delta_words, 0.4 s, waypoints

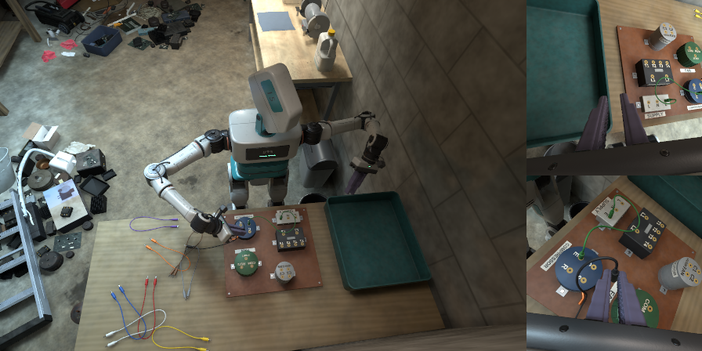R -26 1230 440, 60 78 16, 53 -23 -82, 11. L 473 1139 614, -30 82 -49, -91 -40 -12, 20. Base. Camera 1411, 5 86 52, 100 -6 0

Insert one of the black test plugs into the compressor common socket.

R right 25 down 50 away 35 tipaway 15 ccw 5 tipright 2 close 11 L away 1 B500500500
